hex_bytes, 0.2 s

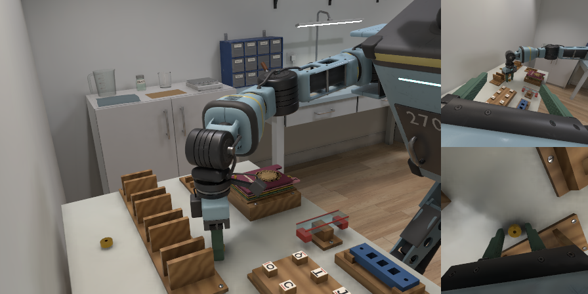R -30 439 620, 0 100 1, 8 1 -100, 44. L 322 166 394, -79 13 59, 61 17 77, 110. Base. Camera 451, -2 35 94, 100 6 0

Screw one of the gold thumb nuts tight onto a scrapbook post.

800800800800800800F60800800800800800800000800800800
